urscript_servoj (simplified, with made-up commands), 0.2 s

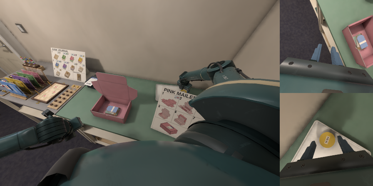R joints 68 65 -118 47 -96 41 87, 389 -716 41, 2 -45 -89, -100 -5 0, 70. L joints 79 38 -105 120 -138 79 97, 442 128 168, 48 6 -87, 9 -100 -1, 30. Torso joints 504. Base. Head -33 46. Camera 97 -44 633, 58 -38 -72, -55 -84 0
right: servoj([1.1796, 1.1324, -2.0599, 0.8242, -1.6773, 0.7210, 1.5167])
right: rq_move(93)
left: servoj([1.3851, 0.6620, -1.8273, 2.0990, -2.4091, 1.3807, 1.6997])
left: rq_move(185)
set_torso([0.504])
set_base([0.000, 0.000, 0.0000])
set_head([-0.5782, 0.8038])

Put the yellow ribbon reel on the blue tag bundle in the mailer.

right: servoj([1.1203, 1.0577, -2.0428, 0.7082, -1.6252, 0.7419, 1.5653])
set_base([0.000, 0.000, 0.0001])
set_head([-0.5761, 0.8041])
